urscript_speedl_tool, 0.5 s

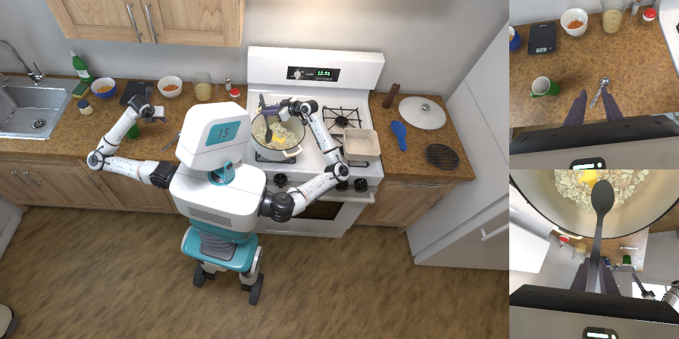R 76 1045 1045, -68 55 47, -57 0 -82, 23. L -443 1085 1014, 1 87 50, 100 0 -3, 36. Base. Camera 2216, 2 83 56, 100 -2 0

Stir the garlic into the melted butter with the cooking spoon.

speedl(in_tool([0.120, -0.009, -0.184, 0.00, 0.00, 0.00]), a=5) # right
rq_move(253) # right
speedl(in_tool([0.000, 0.000, 0.000, 0.00, 0.00, 0.00]), a=5) # left
rq_move(184) # left
set_base([0.000, 0.000, 0.000])
